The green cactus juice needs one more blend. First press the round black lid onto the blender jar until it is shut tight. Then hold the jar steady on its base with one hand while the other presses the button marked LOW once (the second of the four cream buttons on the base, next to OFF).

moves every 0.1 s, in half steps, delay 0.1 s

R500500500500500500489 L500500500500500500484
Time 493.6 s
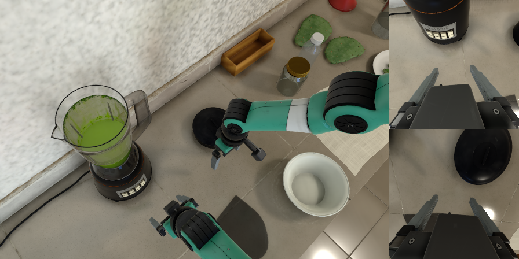C563 R530714335500600500576500565080e570610319 L487714298469588536575500566080e541630236

R490498505502500504500 L499498499
R476496513506500511478 L496494499501498501474
R455490527510498521500 L494490497503494506500
R435482540518496531488 L490484496506492508482
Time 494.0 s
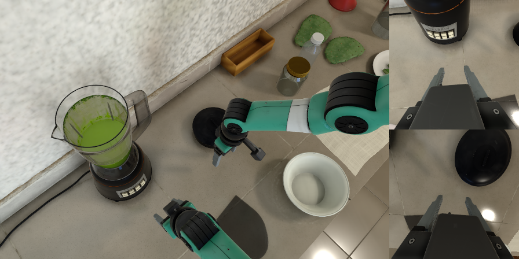C563 R528714336497600501576501565058e570611319 L487713298468588536575500566048e541630235

R425472550521494539500 L487480496506488511500
R422464556522492546489 L481474493507486513482
R435458557520488549500 L479470491509484514500
R451456555515484551489 L477466489510484515483
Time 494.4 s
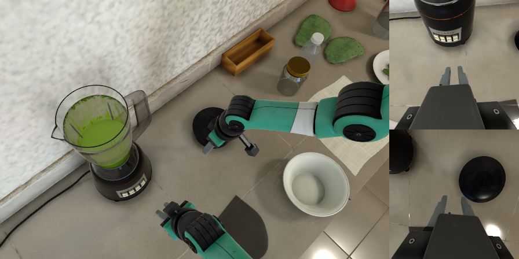C563 R518710343479597510573509568035e576615317 L485710297462585537571502570016e543630233

R470458549510482551500 L476464491512482517500
R487464540507480551500 L477462489512482517500
R501474531504482551500 L476460491515482517500
R506480525504486554500 L476460488515482517500
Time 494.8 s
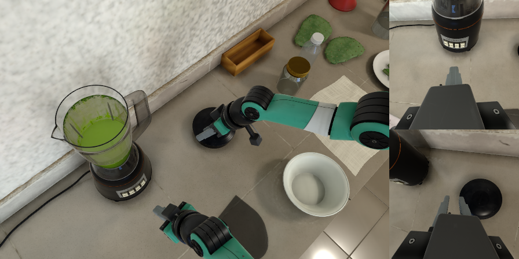C563 R513705350454588512562523575024e587621317 L481705296452579538565503576000e545629230

R511488527508494552500 L474460487515482517500
R511494532515504551500 L473460488513482518500
R517504538525516540500 L473460488513482518500
R519512541532526530500 L473460488513484515500
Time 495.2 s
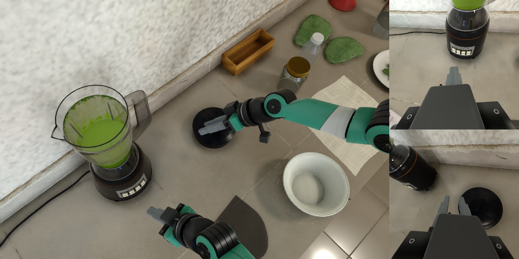C563 R514703354432572512551535578024e597625315 L478699294442572539557502582000e548629227

R525516538539532517500 L474462487513484515500
R525510529541534509500 L478466488512486514500
R522498521543532505500 L481472491509490511500
R519486509540530502500 L487480493506492508500
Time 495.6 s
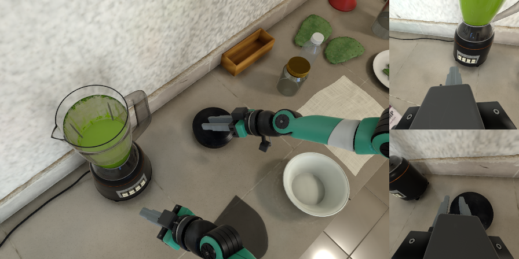C563 R517705359429561535560526576024e599626313 L474694292434565538550501586000e549629225

R516474507538528500500 L489484495506494506500
R520466502534530493500
R527464504528530488500
R530468509514528483500
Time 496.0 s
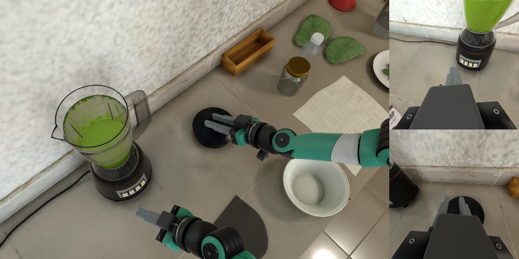C563 R519701360435551556570512570024e600627308 L472691291431562538548500588000e550628224

R531478513499524480500
R527482518488520478500
R522480518481514476500
R516478515481510476500
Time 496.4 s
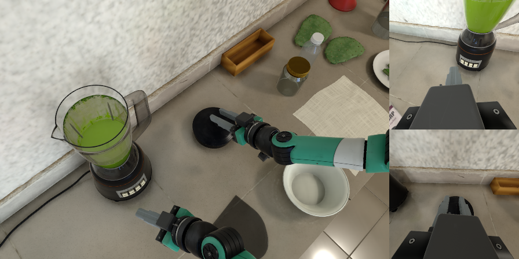C563 R523697362448556565580504560024e603628305 L472691291431562538548500588000e550628224

R512478508482506478500
hold
hold
hold
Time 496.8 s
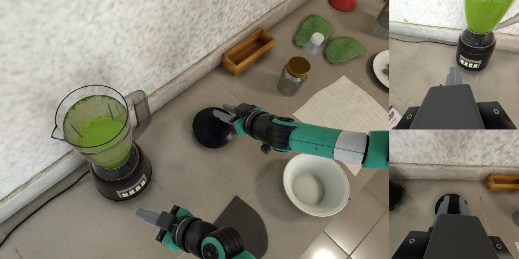C563 R525694364457566561582500557024e604628305 L472691291431561538548500588000e550628224

hold
hold
hold
L500502500
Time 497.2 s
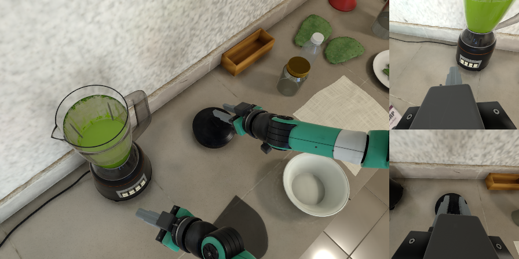C563 R525694364457567561582500557024e604628305 L472691291431562538548500588000e550628224

R500510500e500512500 L500512500e500512500
R500528500e500528500 L500528500e500528500
R500548500e499544501 L500548500e499546501
R500564500e496554502 L500562500e499556501
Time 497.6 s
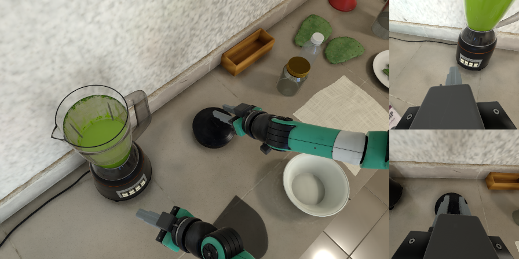C563 R525696364457567561582500557024e604629305 L472693291431562538548500588000e550630225

R500568500e496558502 L500568500e497560503
R501562499e500560500 L500562500e500560500
R501546499e504554498 L501546499e503552497
hold
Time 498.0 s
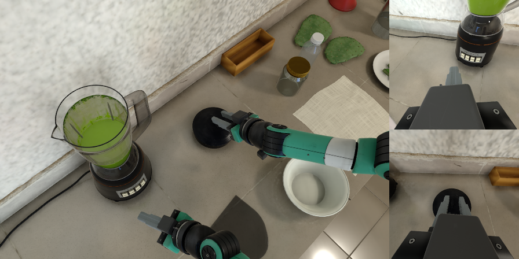C563 R525705364457567561582500557024e603637306 L472703291431561538548500588000e550638225

hold
hold
hold
hold
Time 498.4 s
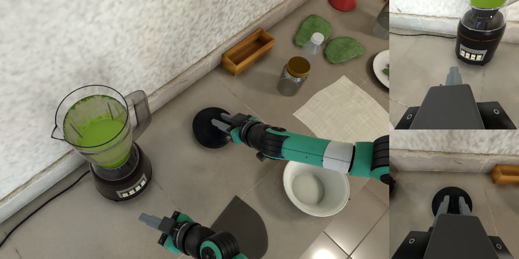C563 R525707364457567561582500557024e604642305 L472705291431562538548500588000e550642224

R494512506
R489526512
R486542515
R488550513
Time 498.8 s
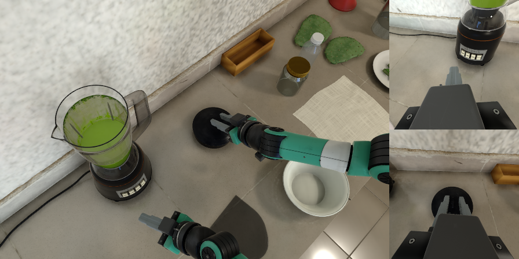C563 R524709365457567561582500557024e602642306 L472705291431561538548500588000e550642224

R492548509
R494538503
R497526500
hold
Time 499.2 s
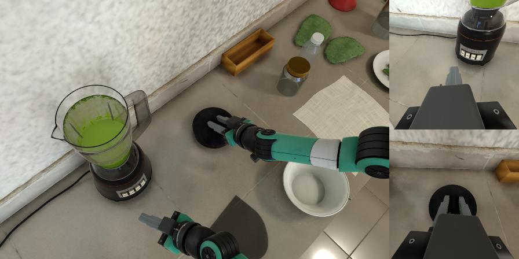C563 R523716366457566561582500557024e596640309 L472705291431561538548500588000e550642224

hold
R501502499499500499476
hold
hold
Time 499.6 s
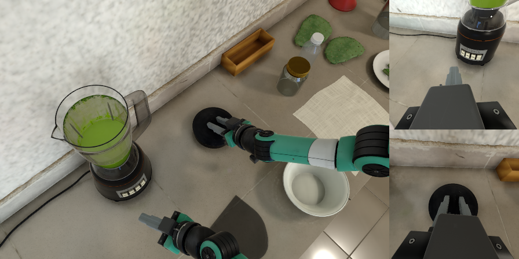C563 R523717366457567561582500557024e595639309 L472705291431561538548500588000e550642224

hold
hold
hold
hold
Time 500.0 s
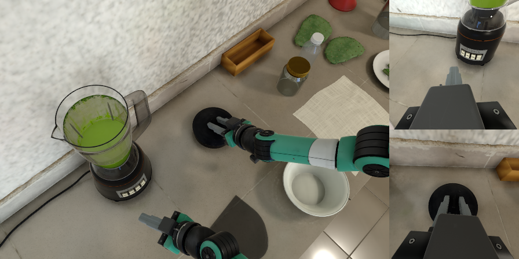C563 R523717366458567561582500557017e595639309 L472705291431562538548500588000e550642224

hold
hold
hold
hold
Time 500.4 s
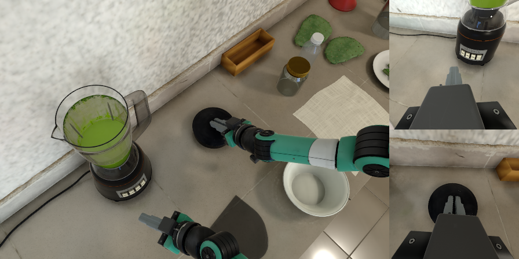C563 R523717366458567561582500557006e595639309 L472705291431562538548500588000e550642224

R500494500
R500486500
R499468501
R499452501
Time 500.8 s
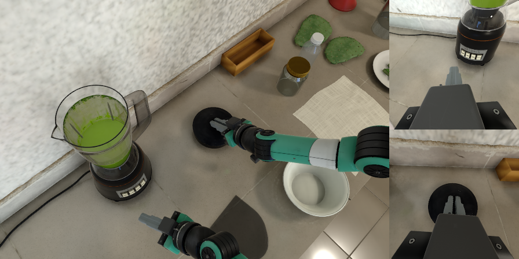C563 R523716366458567561582500557006e595640309 L472705291431562538548500588000e550642224

R499444501
R500446500
R500460500
hold
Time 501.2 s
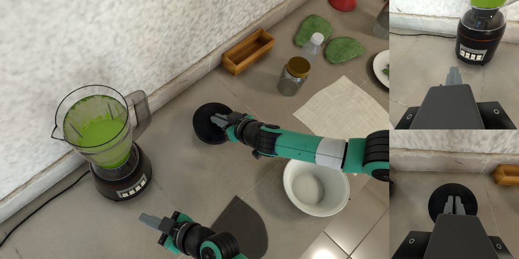C563 R523708366458567561582500557006e600641307 L472705291431562538548500588000e550642224

hold
hold
hold
hold
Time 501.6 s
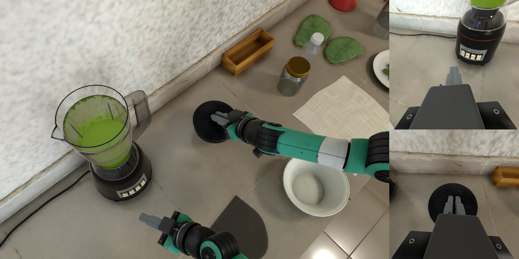C563 R523706366458567561582500557006e601641307 L472705291431562538548500588000e550642224

R494478500
R486454500
R472418501501500501500
R459390500
